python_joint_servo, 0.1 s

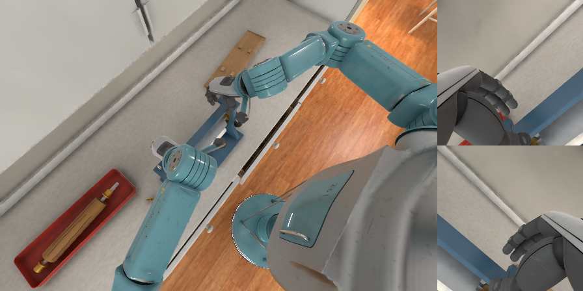R joints 81 32 -73 114 47 -95 74, 487 -98 258, 1 0 -100, 100 0 1, 38, tips 15 20 124, 21 73 125, 4 73 125. L joints 81 35 -73 116 48 -94 73, 486 117 259, 1 0 -100, -100 0 -1, 38, tips 15 -20 124, 21 -73 125, 4 -74 125. Torso joints 423. Base. Camera 289 176 801, 21 -29 -93, -79 -61 1
right.servo_j([1.407, 0.555, -1.274, 1.994, 0.824, -1.652, 1.292])
right.gripper.move(0.038)
right.move_thumb(0.015, 0.020, 0.124)
right.move_index(0.021, 0.073, 0.125)
right.move_middle(0.004, 0.073, 0.125)
left.servo_j([1.408, 0.614, -1.270, 2.020, 0.842, -1.634, 1.270])
left.gripper.move(0.038)
left.move_thumb(0.015, -0.020, 0.124)
left.move_index(0.021, -0.073, 0.125)
left.move_middle(0.004, -0.074, 0.125)
torso.move(0.423)
base.move(0.000, 0.000, 0.000)

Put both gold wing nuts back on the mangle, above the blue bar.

right.servo_j([1.417, 0.552, -1.264, 1.991, 0.837, -1.663, 1.287])
right.move_index(0.022, 0.073, 0.125)
left.servo_j([1.420, 0.610, -1.260, 2.016, 0.856, -1.645, 1.264])
left.move_index(0.021, -0.074, 0.125)
